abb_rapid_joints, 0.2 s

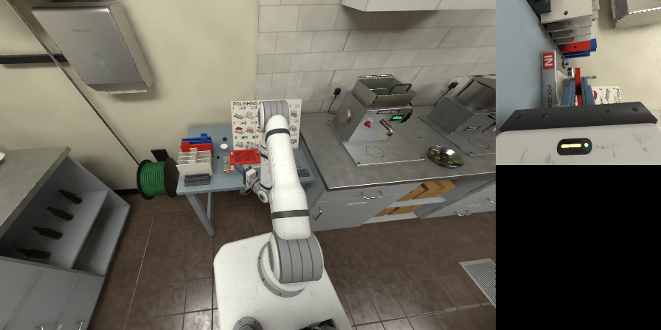R joints 9 64 134 -37 -102 81, 553 55 930, 89 46 -5, 6 -1 100, 10. Torso joints 594. Base. Camera -2 132 1620, 62 -15 -77, -23 -97 0
MoveAbsJ [9.1,64.2,133.7,-37.3,-101.7,81.2], vmax, fine, tool0;
g_MoveTo 9.6;
Set_torso [593.6];
Set_base [0.0,0.0,0.0];

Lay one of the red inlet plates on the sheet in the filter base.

MoveAbsJ [9.2,66.7,132.0,-37.3,-101.2,80.9], vmax, fine, tool0;
g_MoveTo 0.0;
